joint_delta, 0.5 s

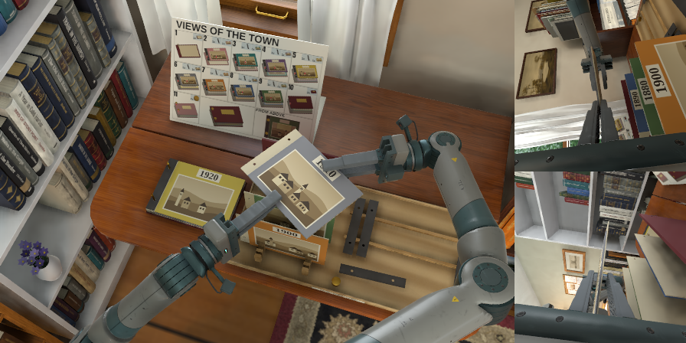R joints 69 85 -79 74 2 92 -11, 501 -498 260, 17 98 0, 0 0 -100, 26. L joints 42 -13 -60 111 16 -50 -71, 474 -366 260, 36 -93 0, 0 0 -100, 4. Torso joints 572. Base. Camera -27 -204 1305, 48 -12 -87, -32 -94 -4

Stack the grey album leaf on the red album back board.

R498495502462496537496500 L498502502504496497502496 B500500500
